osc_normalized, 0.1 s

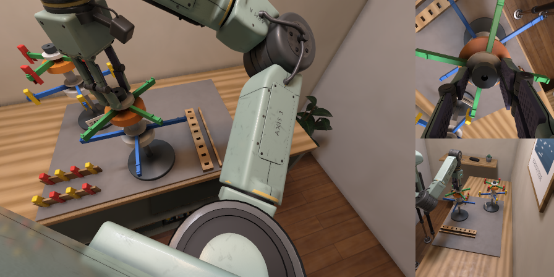R 440 302 308, 0 2 -100, -100 -5 0, 43. Base. Camera 225 24 538, 56 19 -81, 33 -95 0

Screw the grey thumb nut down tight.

[0.000, 0.000, 0.000, 0.000, 0.000, 0.000, 0.51, 0.000, 0.000, 0.000]
